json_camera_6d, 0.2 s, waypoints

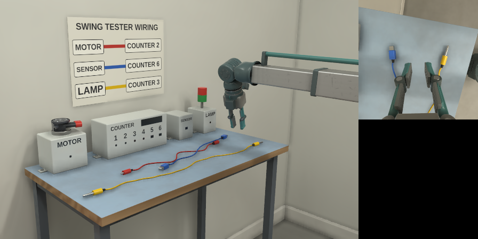R 226 18 1442, 19 85 49, 83 13 -54, 26. Base. Camera 426, 0 -97 -23
{"arm": {"position": [0.226, 0.018, 1.442], "rotation": [0.523, -0.513, 0.681, 0.832, 0.130, -0.540], "gripper": 0.026}, "base": [0.000, 0.000, 0.000]}

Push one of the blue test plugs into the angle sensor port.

{"arm": {"position": [0.226, 0.018, 1.441], "rotation": [0.522, -0.513, 0.681, 0.832, 0.129, -0.540], "gripper": 0.026}, "base": [0.047, 0.001, -0.001]}
